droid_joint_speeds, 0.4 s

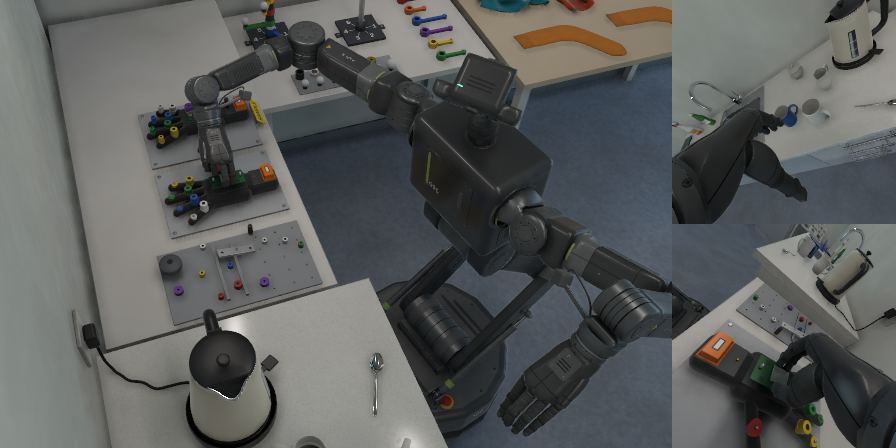R joints 105 76 -102 82 131 -76 -75, 447 -415 933, 0 5 -100, 26 96 5, 23, tips 15 28 124, 23 66 125, 7 66 125, -10 42 56, -22 42 51. L joints 33 105 12 94 105 -91 7, 351 502 1201, 0 0 -100, -100 0 0, 96, tips 15 12 123, 21 -106 124, 4 -106 125, -13 -107 122, -28 -104 102. Torso joints 240. Base. Camera 914 705 2250, -37 -50 -78, -83 55 4

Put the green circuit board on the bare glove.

[-0.10, 0.00, -0.01, 0.00, 0.01, 0.08, -0.07, 0.91, 0.000, 0.000, 0.000, 0.000, 0.000, 0.000, 0.000, 0.000, 0.000, 0.000, 0.000, 0.000, 0.000, 0.000, 0.000, 0.00, 0.00, 0.00, 0.00, 0.00, 0.00, 0.00, 0.00, 0.000, 0.000, 0.000, 0.000, 0.000, 0.000, 0.000, 0.000, 0.000, 0.000, 0.000, 0.000, 0.000, 0.000, 0.000, 0.000, 0.000, 0.000, 0.000]
